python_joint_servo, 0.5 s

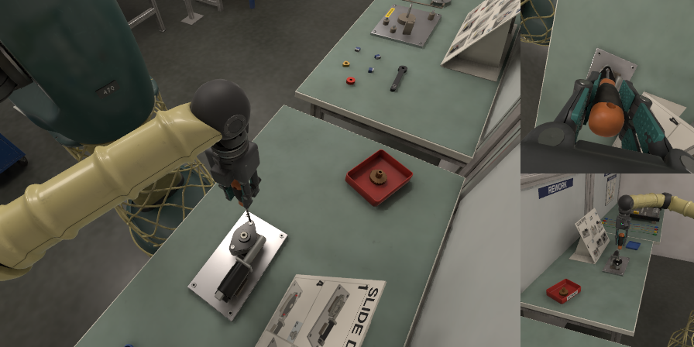R joints 93 27 95 105 94 95 -27, 683 36 219, 1 0 -100, 96 27 1, 30. Torso joints 704. Camera 960 -134 746, -44 36 -83, 71 70 -8
arm.servo_j([1.628, 0.469, 1.658, 1.832, 1.643, 1.664, -0.479])
arm.gripper.move(0.030)
torso.move(0.704)

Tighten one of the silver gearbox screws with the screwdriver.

arm.servo_j([1.605, 0.469, 1.680, 1.828, 1.630, 1.683, -1.480])
arm.gripper.move(0.021)
torso.move(0.706)
